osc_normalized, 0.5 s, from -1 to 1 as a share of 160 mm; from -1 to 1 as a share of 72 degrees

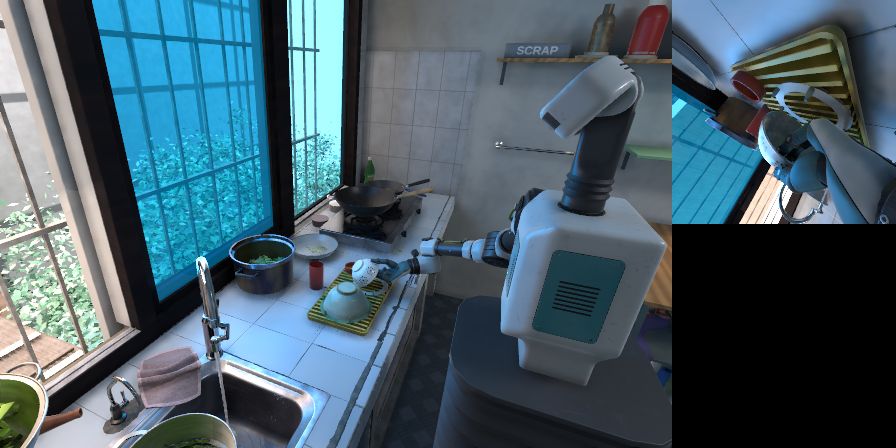R 482 -485 126, 79 39 47, 40 25 -88, 0, tips 14 39 124, 24 52 125, 6 54 126, -10 43 56, -22 42 51. Base. Camera 149 672 819, 35 -84 -41, -92 -39 2

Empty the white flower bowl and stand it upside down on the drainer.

[-0.032, -0.023, -0.045, -0.056, 0.107, 0.010, 1.00, 0.000, 0.000, 0.000, 0.000, 0.000, 0.000, 0.000, 0.000, 0.000, 0.000, 0.000, 0.000, 0.000, 0.000, 0.000, 0.000, 0.000, 0.000]
